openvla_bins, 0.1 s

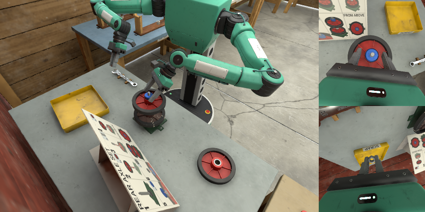R -261 -234 1033, -29 94 18, 71 34 -61, 18. L -47 -53 834, -60 69 41, -35 -69 63, 63. Base. Camera 764, 2 -68 -73

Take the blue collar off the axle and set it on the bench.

128 128 128 128 128 128 0 128 128 128 128 128 127 146 128 128 128
